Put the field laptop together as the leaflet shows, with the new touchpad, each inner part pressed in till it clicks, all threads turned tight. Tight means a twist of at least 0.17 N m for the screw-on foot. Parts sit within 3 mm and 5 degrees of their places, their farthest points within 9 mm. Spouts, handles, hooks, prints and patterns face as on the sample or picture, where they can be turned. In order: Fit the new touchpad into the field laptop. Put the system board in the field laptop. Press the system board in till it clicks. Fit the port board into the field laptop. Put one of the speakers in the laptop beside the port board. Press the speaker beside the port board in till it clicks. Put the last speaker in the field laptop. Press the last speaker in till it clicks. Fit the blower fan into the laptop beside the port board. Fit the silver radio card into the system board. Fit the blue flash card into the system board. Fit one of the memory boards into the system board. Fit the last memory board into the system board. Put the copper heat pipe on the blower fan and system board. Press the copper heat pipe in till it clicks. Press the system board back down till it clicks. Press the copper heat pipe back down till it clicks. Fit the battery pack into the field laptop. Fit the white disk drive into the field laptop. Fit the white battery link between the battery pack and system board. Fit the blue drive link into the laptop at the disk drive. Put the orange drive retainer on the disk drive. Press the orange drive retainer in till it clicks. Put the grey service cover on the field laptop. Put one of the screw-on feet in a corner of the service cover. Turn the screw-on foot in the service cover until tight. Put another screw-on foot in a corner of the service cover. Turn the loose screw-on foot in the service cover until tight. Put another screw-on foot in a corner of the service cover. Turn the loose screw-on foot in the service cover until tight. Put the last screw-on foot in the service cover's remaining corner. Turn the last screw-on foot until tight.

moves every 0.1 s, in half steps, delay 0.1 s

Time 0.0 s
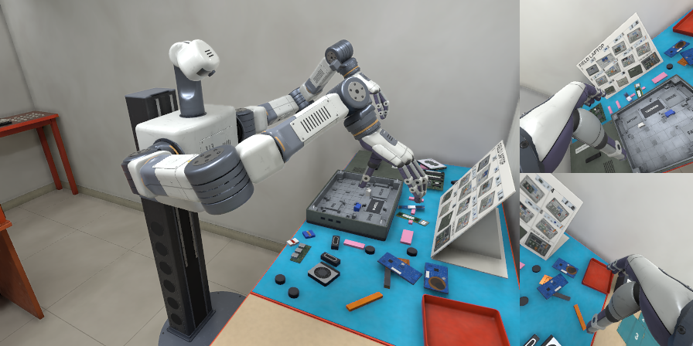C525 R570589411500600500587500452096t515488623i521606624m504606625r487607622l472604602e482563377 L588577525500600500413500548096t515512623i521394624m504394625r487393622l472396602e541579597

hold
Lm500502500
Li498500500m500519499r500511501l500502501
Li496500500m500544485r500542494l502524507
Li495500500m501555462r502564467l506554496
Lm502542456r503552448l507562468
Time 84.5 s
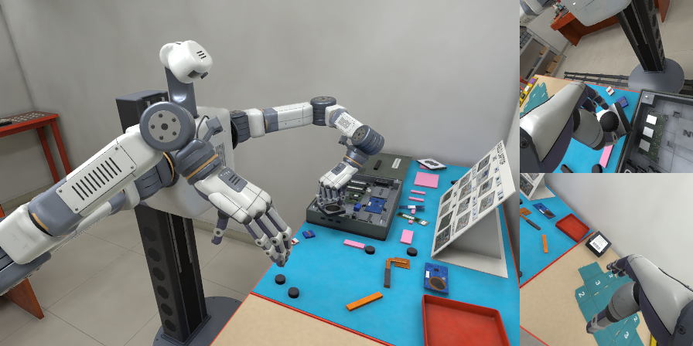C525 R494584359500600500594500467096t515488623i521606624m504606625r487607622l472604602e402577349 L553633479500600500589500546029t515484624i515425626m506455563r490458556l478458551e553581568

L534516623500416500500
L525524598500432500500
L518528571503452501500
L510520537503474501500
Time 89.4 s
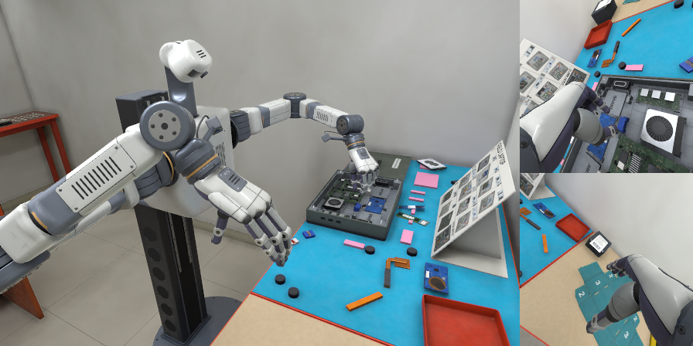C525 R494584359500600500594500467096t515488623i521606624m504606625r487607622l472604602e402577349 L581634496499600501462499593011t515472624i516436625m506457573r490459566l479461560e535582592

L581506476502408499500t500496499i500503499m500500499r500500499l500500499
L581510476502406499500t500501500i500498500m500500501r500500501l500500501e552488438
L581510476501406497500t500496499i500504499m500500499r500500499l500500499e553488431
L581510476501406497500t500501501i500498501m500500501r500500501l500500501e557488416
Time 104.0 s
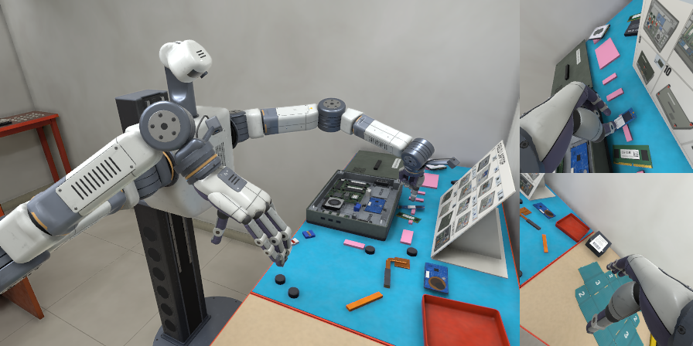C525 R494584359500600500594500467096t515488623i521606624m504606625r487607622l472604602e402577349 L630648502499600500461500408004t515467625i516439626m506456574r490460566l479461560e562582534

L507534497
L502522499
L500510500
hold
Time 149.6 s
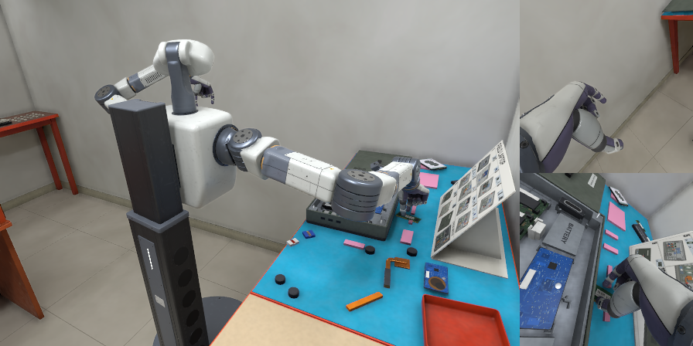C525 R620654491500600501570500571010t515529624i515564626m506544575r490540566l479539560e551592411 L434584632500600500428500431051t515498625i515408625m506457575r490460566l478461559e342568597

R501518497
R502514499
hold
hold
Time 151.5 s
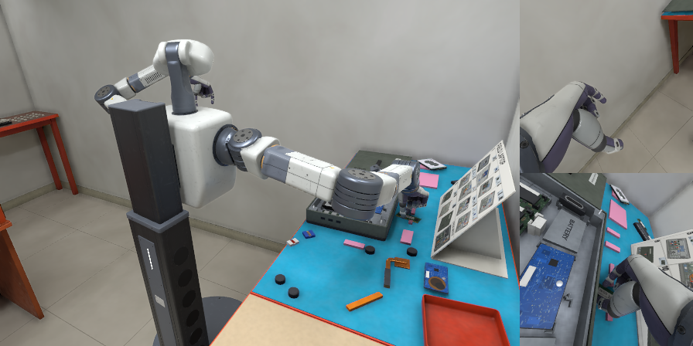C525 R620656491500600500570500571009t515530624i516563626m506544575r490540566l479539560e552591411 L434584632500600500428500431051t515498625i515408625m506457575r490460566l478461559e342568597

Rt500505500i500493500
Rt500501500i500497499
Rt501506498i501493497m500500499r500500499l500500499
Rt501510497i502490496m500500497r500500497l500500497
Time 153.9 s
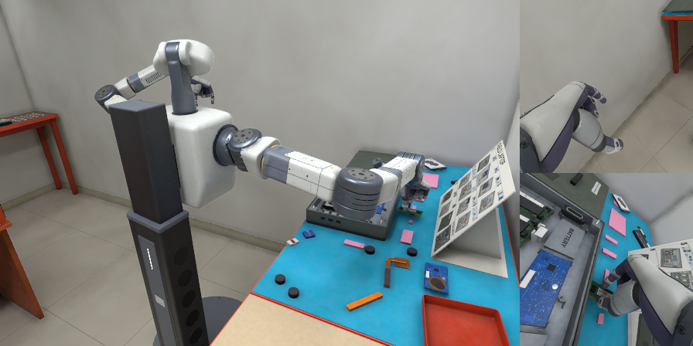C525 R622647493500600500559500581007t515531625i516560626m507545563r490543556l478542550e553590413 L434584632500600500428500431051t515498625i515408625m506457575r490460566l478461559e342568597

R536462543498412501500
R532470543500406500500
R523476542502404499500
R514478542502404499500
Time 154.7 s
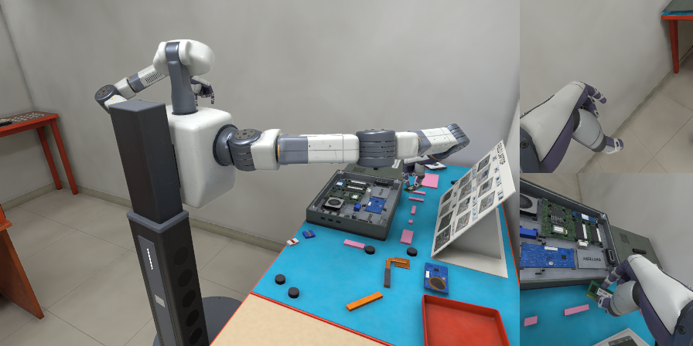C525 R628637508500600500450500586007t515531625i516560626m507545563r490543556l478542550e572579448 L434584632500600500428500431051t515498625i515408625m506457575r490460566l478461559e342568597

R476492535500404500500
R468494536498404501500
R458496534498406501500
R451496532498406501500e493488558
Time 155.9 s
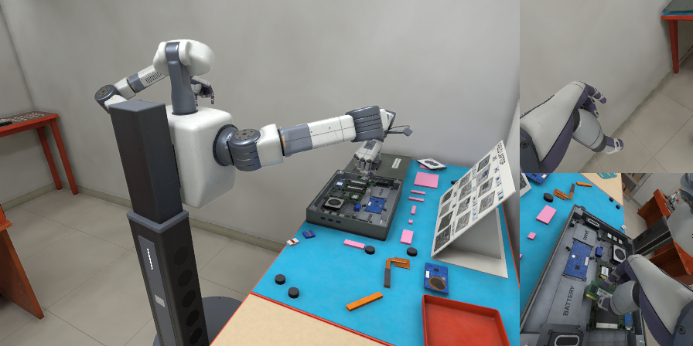C525 R593638527501600499438500421007t515531625i516560626m507545563r490543556l478542550e574571479 L434584632500600500428500431051t515498625i515408625m506457575r490460566l478461559e342568597

R459518511501466502500
hold
R497502499
hold
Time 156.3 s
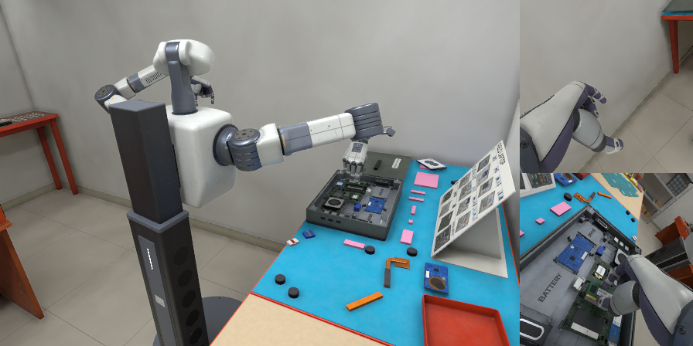C525 R588641528500600500451500413007t515531625i516560626m507545563r490543556l478542550e574571479 L434584632500600500428500431051t515498625i515408625m506457575r490460566l478461559e342568597

hold
R498508496500504500500
R497518493500508500500
R498530495
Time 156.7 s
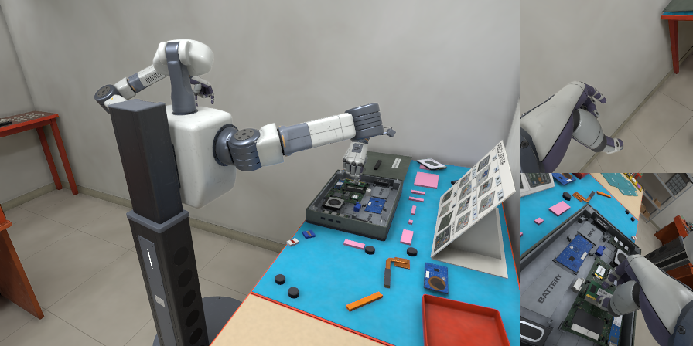C525 R587641528500600500450500414007t515531625i516560626m507545563r490543556l478542550e574571479 L434584632500600500428500431051t515498625i515408625m506457575r490460566l478461559e342568597

R499536498
R500530500500502500500
R500520500
R500508500
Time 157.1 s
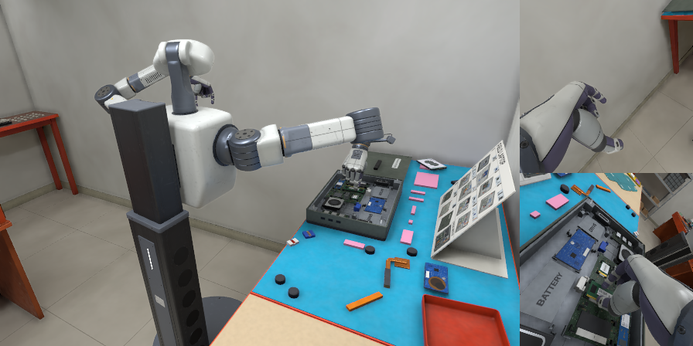C525 R587647527500600500447500415007t514531625i516560626m507545563r490543556l478542550e574574479 L434584632500600500428500431051t515498625i515408625m506457575r490460566l478461559e342568597

hold
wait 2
R500510500
R500514500
R500520500
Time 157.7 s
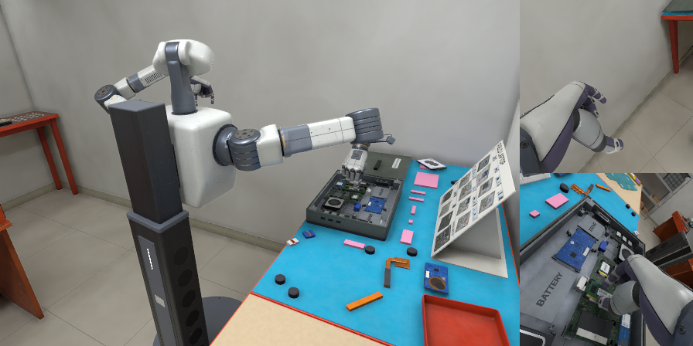C525 R587647527500600500447500415007t514531625i516560626m507545563r490543556l478542550e574574479 L434584632500600500428500431051t515498625i515408625m506457575r490460566l478461559e342568597

R500524500
R500528500
R502532499
hold
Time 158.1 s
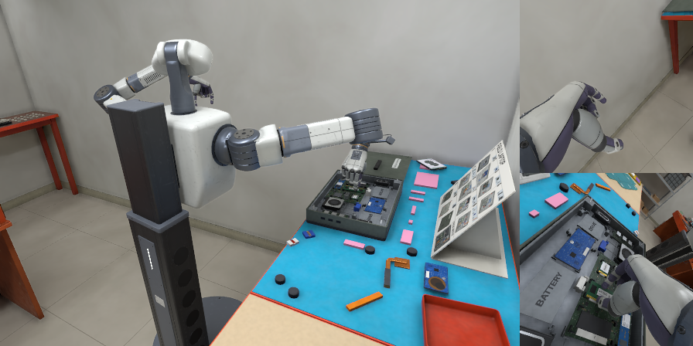C525 R587648527501600500447500415007t514530625i516559626m507545563r490543556l478542550e574574479 L433583631500600500428500431051t515498625i515408625m506457575r490460566l478461559e342568597

R503532501
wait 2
R503526501t501512497i501490497m500500501r500500501l500500501
R503518501t501507498i500496498m500500502r500499502l501498502
R503506501t501501499i500503499m500499506r500499505l501497505e499494503
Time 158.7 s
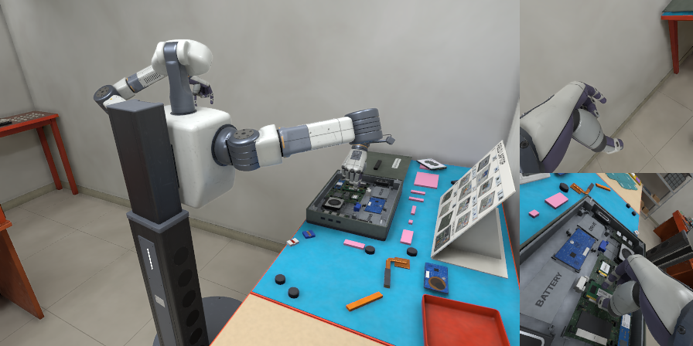C525 R587648527500600500447500415007t514530625i516560626m507545563r490543557l478542551e574575479 L433584631500600500428500431051t515498625i515408625m506457575r490460566l478461559e342568597

R503490501t501499500i500505500m500499510r500498505l501498508
R500460500i499505500r500499504
R499428498l500500504
R499402498i499501500m500500502r500500502e496462486
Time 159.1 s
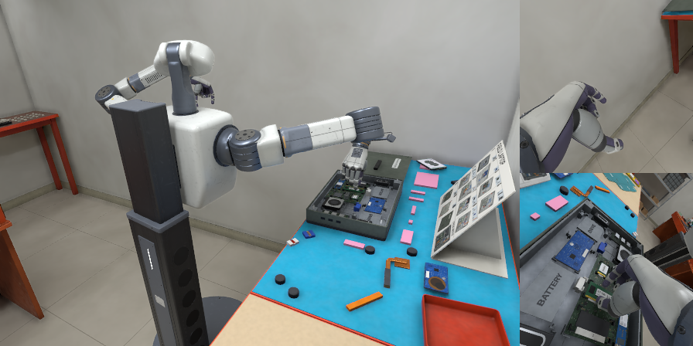C525 R587643527500600500447500415010t515529624i515565625m507544573r490541562l479539559e574573479 L434584632500600500428500431051t515498625i515408625m506457575r490460566l478461559e342568597

R500396500r500500502e493456490
R500406500i500499500r500500502e489448496
R500430500r500500502e487448501
R500460500e491466504
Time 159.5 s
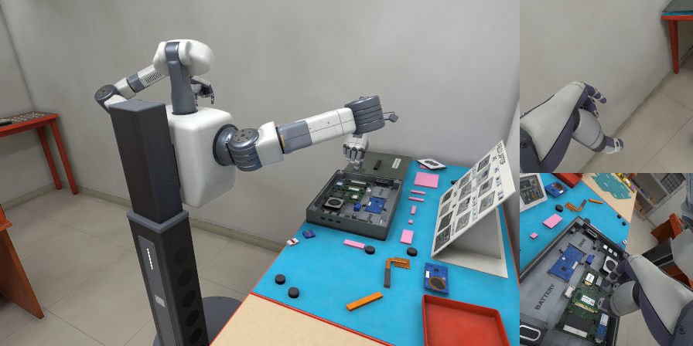C525 R587625527500600500447500415011t515529625i515565625m507543574r490541564l478539559e573565476 L434584632500600500428500431051t515498625i515408625m506457575r490460566l478461559e342568597

Rr500499501e495484502
Rr500499501
hold
hold
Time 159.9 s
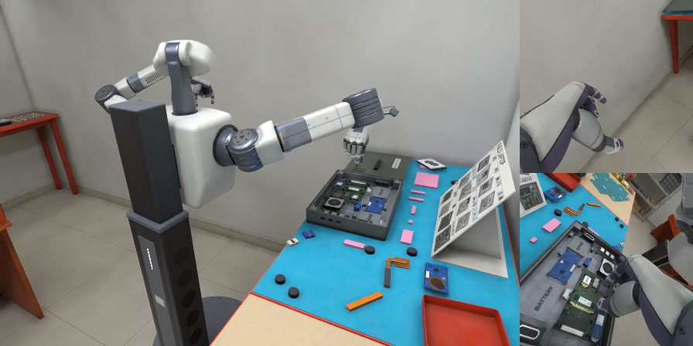C525 R587622527500600500447500415010t515529625i515565625m507543574r490540566l478539559e571560477 L434584632500600500428500431051t515498625i515408625m506457575r490460566l478461559e342568597

hold
hold
R499502503
hold
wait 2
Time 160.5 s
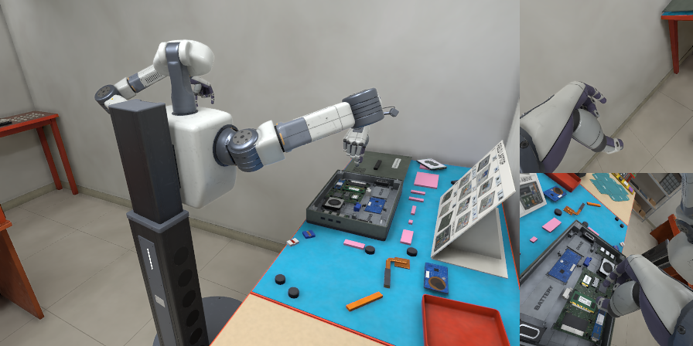C525 R587622528500600500447500415010t515529625i515565625m507543574r490540566l478539559e571560477 L434584632500600500428500431051t515498625i515408625m506457575r490460566l478461559e342568597

Ri500501500
Rt515506500i500511501m499500505r500500502
Rt539523491i500539498m498511532r499500517l501498505
Rt549542476i503561485m496554551r496527548l497507529
Rt536555461i507560475m497598530r491578546l487542544
Rt504556455i509538478m499598495r493598516l477576525
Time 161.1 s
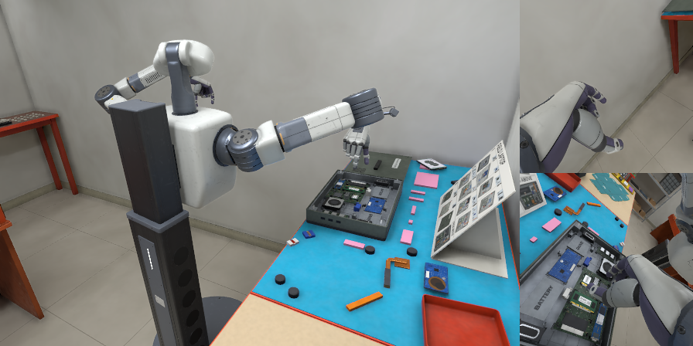C525 R587622528500600500447500415020t561557611i516614619m504571620r488549602l481541578e571560477 L434584632500600500428500431051t515498625i515408625m506457575r490460566l478461559e342568597

Rt493536469i509517487m502559476r496574489l483572500
Rt487519485i505506494r500531483l493543484
Rt492505498m501505494r501510491l500516488
Rr500507493l502507493 B501500500
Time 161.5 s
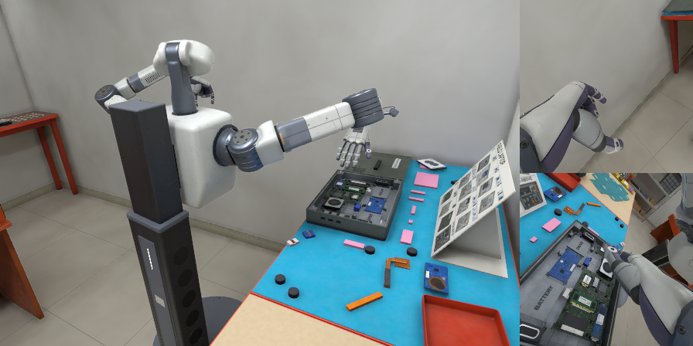C525 R587622527500600500447500415027t559603573i526639602m505652604r482638604l458617591e571560477 L434584632500600500428500431051t515498625i515408625m506457575r490460566l478461559e342568597

Ri501501498r500505496l502504496 B509501500
Ri501504496r500503497 B523503500
Rr500501499 B538505501
B550507501
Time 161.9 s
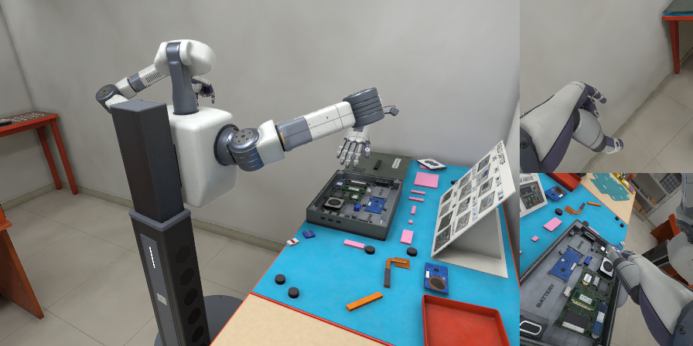C525 R589621532500600500447501415028t555603575i526639602m505653602r483644598l460623585e576560484 L436583635500600501428500431051t515498625i515408625m506457575r490460566l478461559e346568604

Ri500500499 B556507500
Ri500500499 B557507500
B550506500
Ri500504495 B539505500
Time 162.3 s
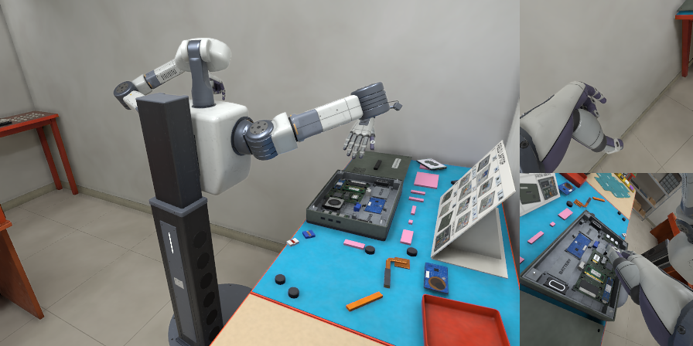C525 R601622553500600500447500415028t555603575i526639602m505653602r483645597l460623585e587560505 L448584657500600500428500431051t515498625i515408625m506457575r490460566l478461559e357568624

B523503500
hold
hold
Ri501503496
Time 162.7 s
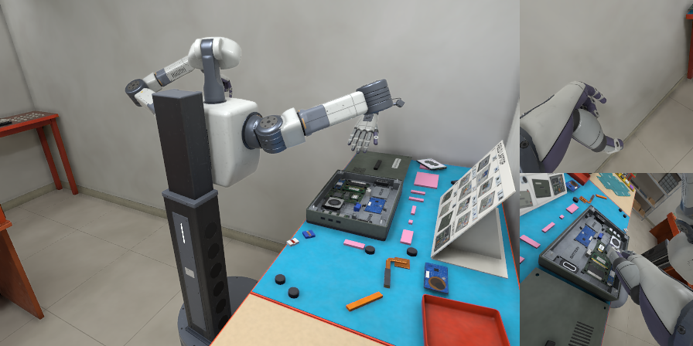C525 R605622561500600499447499415028t555603575i526640601m505653602r483645597l460623585e590560510 L452584665499600499428499431051t515498625i515408625m506457575r490460566l478461559e360568629

hold
hold
hold
hold
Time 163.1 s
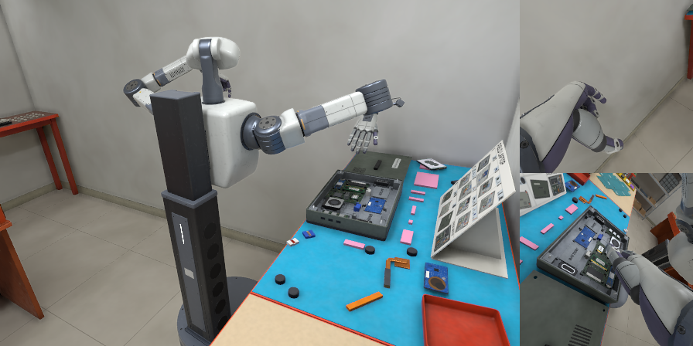C525 R605622560500600500447500415028t555603575i527640601m505653602r483645597l460623585e590560510 L452584664500600500428500431051t515498625i515408625m506457575r490460566l478461559e360568629

hold
R511498495500518500500
R527496492500538500500
R547498488500564500500e504512494
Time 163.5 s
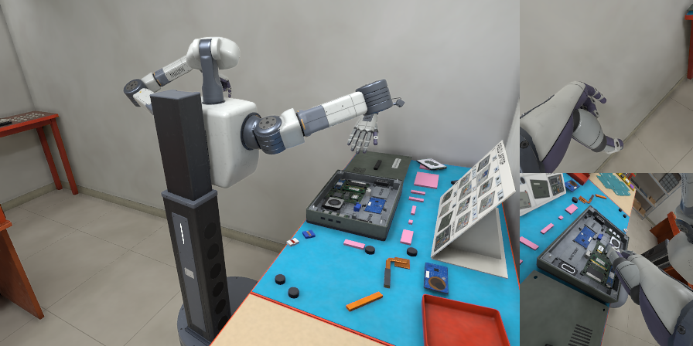C525 R605622560500600500445500417028t555603575i527640601m505653602r483645597l460623585e590560510 L452584664500600500428500431051t515498625i515408625m506457575r490460566l478461559e360568629

R558504483500580500500e506518493
R566510480500592500500e507522490
R566512480500592500500e508534483
R566512482502592499500e511538480
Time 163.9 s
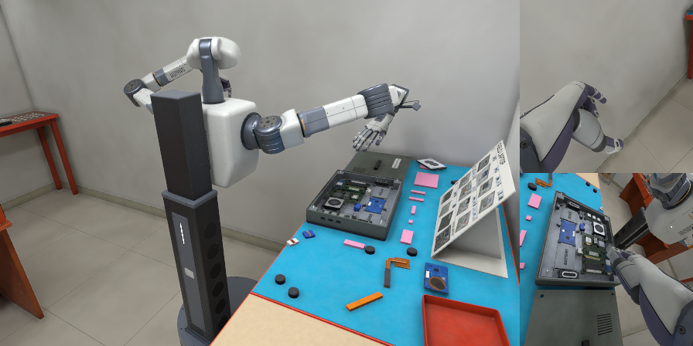C525 R616622557500600499412499453028t555603575i527641601m505653602r483645597l460623585e591564509 L452584664500600500428500431051t515498625i515408625m506457575r490460566l478461559e360568629

R566516482502594499500e508536474
R568516481502594499500e507534471
R567518479499592498500
R566520480499592498500
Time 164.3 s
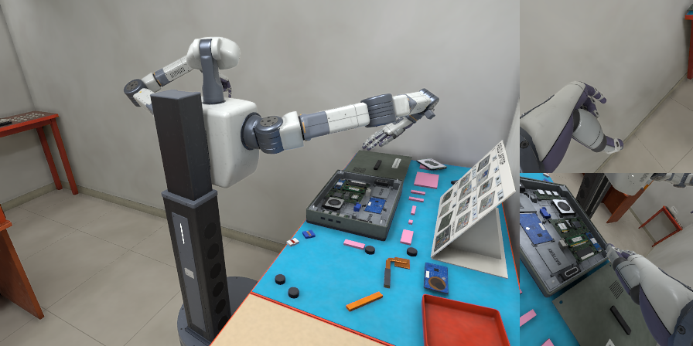C525 R630625554499600500402500521028t555603575i527641601m504653602r483645597l460623585e593572503 L452584664500600500428500431051t515498625i515408625m506457575r490460566l478461559e360568629

R566520482499594498500i500499500
R566520482502594499500i500503496
R566522482502594499500
R567524479501594497500
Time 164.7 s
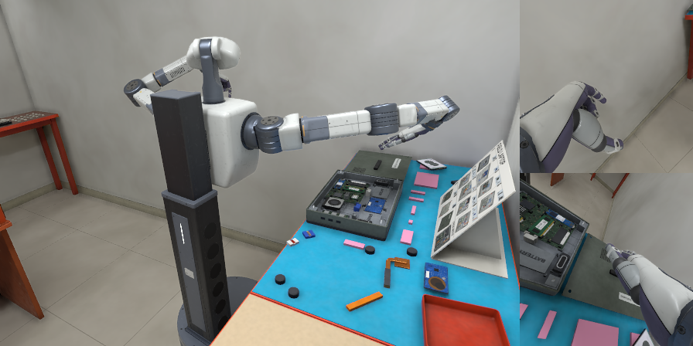C525 R641629550499600499428500569027t555603575i526639603m504653602r483645597l460623585e593575497 L452584664500600500428500431051t515498625i515408625m506457575r490460566l478461559e360568629

R566524482499592498500
R564524483499592498500
R565526485501594497500
R566528482501594497500i500499500
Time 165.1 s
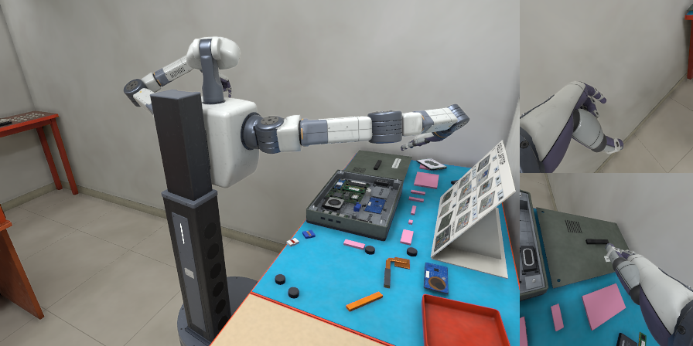C525 R654633547499600499482501598028t555603575i526641601m504653602r483645597l460623585e592578486 L452584664500600500428500431051t515498625i515408625m506457575r490460566l478461559e360568629

R566528482501592497500i500503496
R564530483499592498500
R565532485499594498500
R563534485499592498500
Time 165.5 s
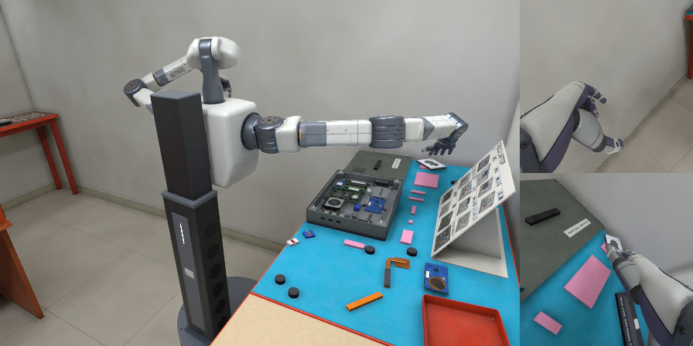C525 R669639542498600500550501586028t555603575i526640601m504653602r483645597l460623585e590579479 L452584664500600500428500431051t515498625i515408625m506457575r490460566l478461559e360568629

R562536488498590496500i500499500e507506525
R554536489498576496500i501503496e508510534
R542532492498556496500
R523520497499530498500
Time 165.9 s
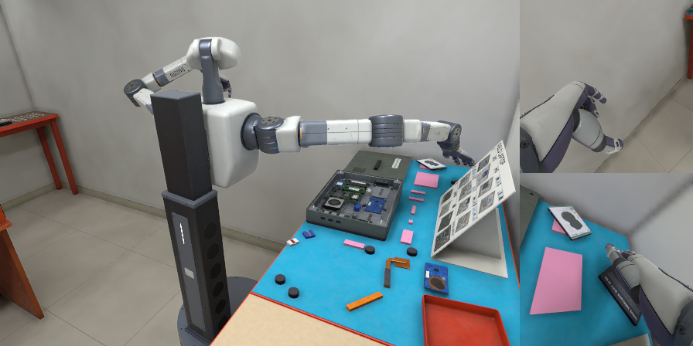C525 R680646539499600500589501546028t555603575i526639602m504653602r483645597l460623585e592580485 L452584664500600500428500431051t515498625i515408625m506457575r490460566l478461559e360568629

R507508501499512498500
hold
Ri500499500
Ri500503497
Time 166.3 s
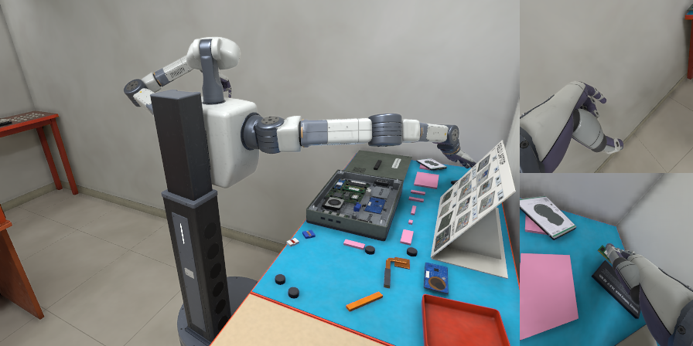C525 R682648539500600500593500538029t555603575i527641600m504653602r483645597l460623585e592580487 L452584664500600500428500431051t515498625i515408625m506457575r490460566l478461559e360568629

R500506504
R503516512
R503528523i500500499
R504540533i500500499
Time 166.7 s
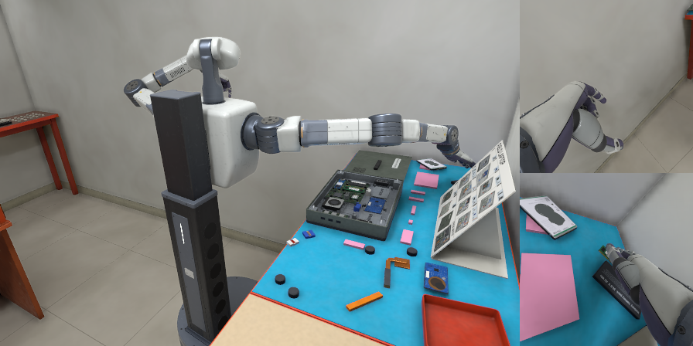C525 R682649540500600500592500538029t555603575i526643598m504653602r483645597l460623585e592581489 L452584664500600500428500431051t515498625i515408625m506457575r490460566l478461559e360568629

R504548535
R504548533i500503496
R503540523
R500532511
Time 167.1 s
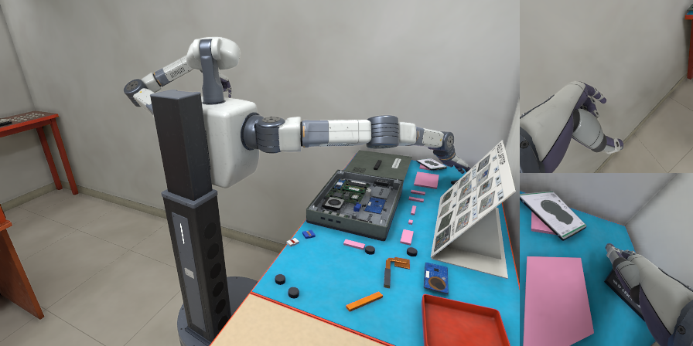C525 R683658547500600500592500538028t555603575i526640601m504653602r483645597l460623585e593586497 L452584664500600500428500431051t515498625i515408625m506457575r490460566l478461559e360568629

R501522502i501503496
R500516500
R501508502
R500506500m500499502
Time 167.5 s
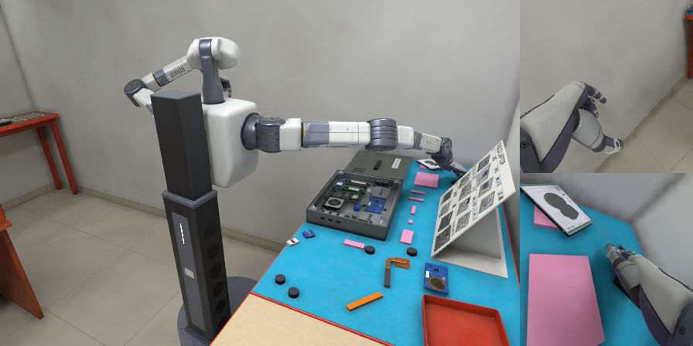C525 R683662548500600500592500538029t555603575i527640601m504654601r483645597l460623585e593588498 L452584664500600500428500431051t515498625i515408625m506457575r490460566l478461559e360568629

R500504500
Ri500503496m500499502
hold
Rm500499501
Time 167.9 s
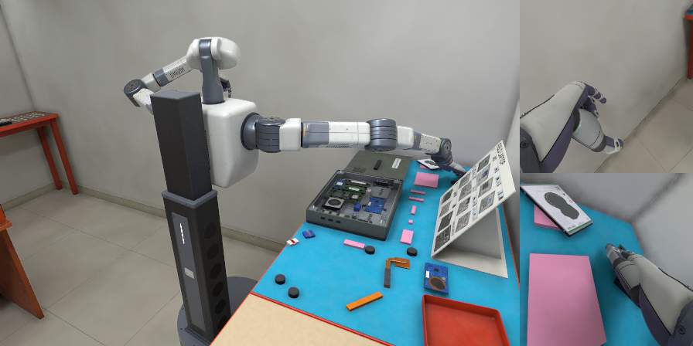C525 R683662548501600500592499538029t555603575i526640601m504654601r483645597l460623585e593588498 L452584664500600500428500431051t515498625i515408625m506457575r490460566l478461559e360568629

R498504505
R496504511
R494502520
R490502526m501498502
R485502540m502497503
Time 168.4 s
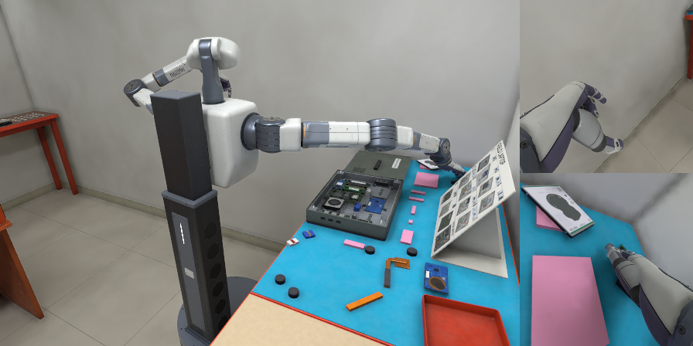C525 R682663550501600500592499538029t555603575i526641601m503655600r483645597l460623585e593588500 L452584664500600500428500431051t515498625i515408625m506457575r490460566l478461559e360568629

R477502547
R466502548m503497504
R456504534m503497504
R448502516499498503500
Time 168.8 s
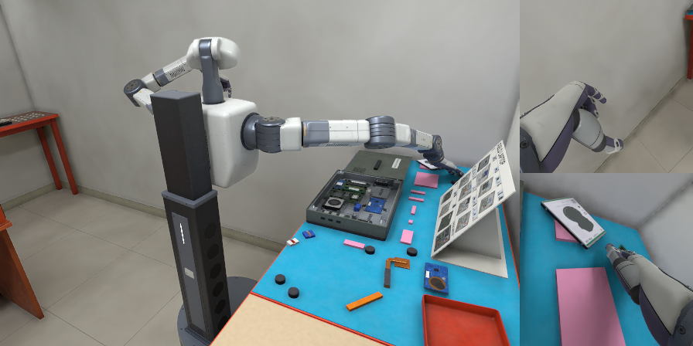C525 R678663558501600500593499538029t555603575i526641601m503655600r483645597l460623585e593585501 L452584664500600500428500431051t515498625i515408625m506457575r490460566l478461559e360568629

R444502503m503496505
R452502495m503495505
R462504493i500499500
R473504494i500503496m501495505
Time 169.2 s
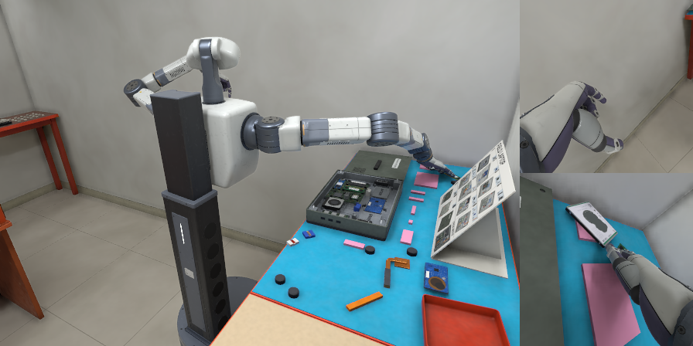C525 R669663559501600500592499539029t555603575i526641601m505655600r483645597l460623585e593582495 L452584664500600500428500431051t515498625i515408625m506457575r490460566l478461559e360568629

R482504495m500495505
R490504498m500495506
Rm500495506
Ri500499500m500495506
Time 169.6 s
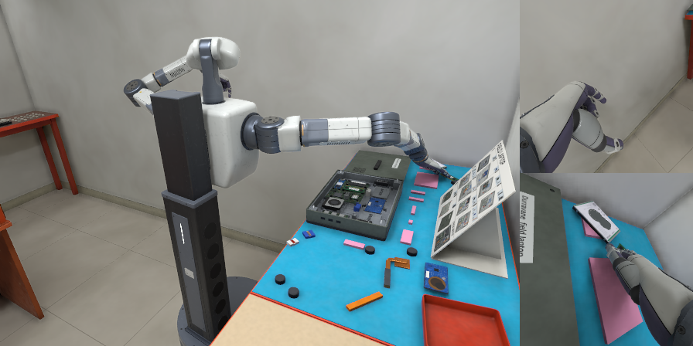C525 R665663559501600500592499539029t555603575i526641601m505654601r483645597l460623585e593581491 L452584664500600500428500431051t515498625i515408625m506457575r490460566l478461559e360568629

Ri501503496
Rm499494507
R498498496
R498488496
R499470487i500499500e497498477
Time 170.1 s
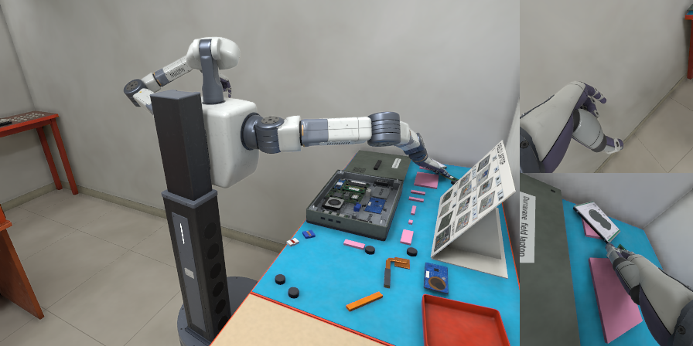C525 R665662559501600500592499539028t555603575i527641600m505653603r483645597l460623585e593581491 L452584664500600500428500431051t515498625i515408625m506457575r490460566l478461559e360568629

R499450472i500503496e492494458
R500438461i500503496m500501498e490494448
R499442457500500500500m500504495e488494447
R498462466e489496461
